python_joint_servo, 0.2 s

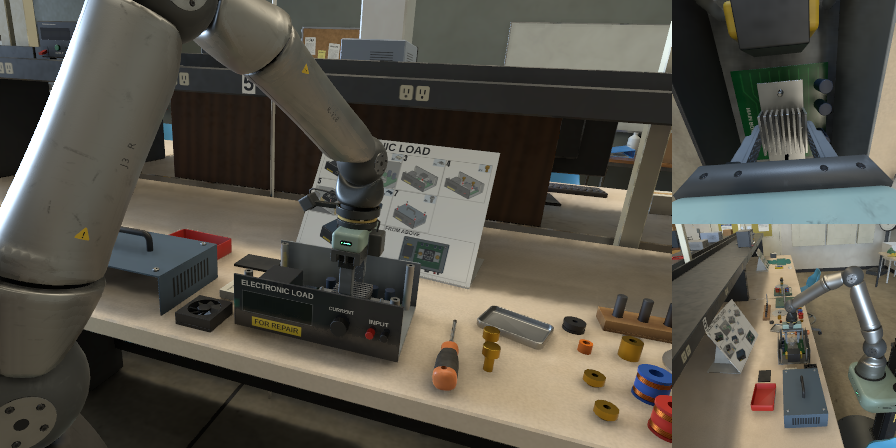R joints 34 18 9 109 -3 54 -112, 456 -200 57, 0 0 -100, 100 -1 0, 59. Torso joints 442. Base. Camera -194 -362 388, 91 28 -30, 31 -95 6
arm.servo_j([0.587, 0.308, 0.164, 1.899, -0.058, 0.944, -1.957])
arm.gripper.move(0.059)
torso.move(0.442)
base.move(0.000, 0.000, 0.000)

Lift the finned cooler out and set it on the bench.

arm.servo_j([0.587, 0.308, 0.164, 1.898, -0.057, 0.944, -1.956])
arm.gripper.move(0.049)
